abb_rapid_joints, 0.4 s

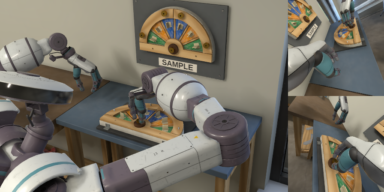R joints 138 24 -95 106 97 -49 4, 649 186 926, 0 3 -100, 20 98 3, 20, tips 21 38 153, 33 78 154, 9 79 154. L joints 146 94 -97 108 110 -70 -29, 601 525 949, 1 1 -100, -74 68 0, 32, tips 22 -32 154, 34 -84 155, 9 -84 155. Torso joints 268. Camera -110 -924 1755, 51 72 -48, 80 -60 -5
T_ROB_R: MoveAbsJ [137.8,23.5,-94.5,105.7,97.5,-48.6,3.8], vmax, fine, tool0;
T_ROB_R: g_MoveTo 20.0;
T_ROB_R: Set_thumb [21.4,38.1,153.4];
T_ROB_R: Set_index [33.3,78.3,154.3];
T_ROB_R: Set_middle [8.9,78.5,154.4];
T_ROB_L: MoveAbsJ [146.5,94.2,-96.6,108.4,110.0,-69.8,-29.4], vmax, fine, tool0;
T_ROB_L: g_MoveTo 32.1;
T_ROB_L: Set_thumb [21.7,-32.0,153.6];
T_ROB_L: Set_index [33.6,-84.4,154.5];
T_ROB_L: Set_middle [9.1,-84.5,154.8];
Set_torso [268.0];

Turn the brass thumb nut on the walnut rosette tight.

T_ROB_R: MoveAbsJ [137.7,23.4,-94.5,105.5,97.5,-48.6,3.7], vmax, fine, tool0;
T_ROB_R: g_MoveTo 14.8;
T_ROB_R: Set_thumb [21.4,41.8,153.3];
T_ROB_R: Set_index [33.3,75.9,154.3];
T_ROB_R: Set_middle [8.9,75.0,154.4];
T_ROB_L: g_MoveTo 32.2;
T_ROB_L: Set_thumb [21.8,-31.7,153.7];
T_ROB_L: Set_index [33.6,-83.8,155.2];
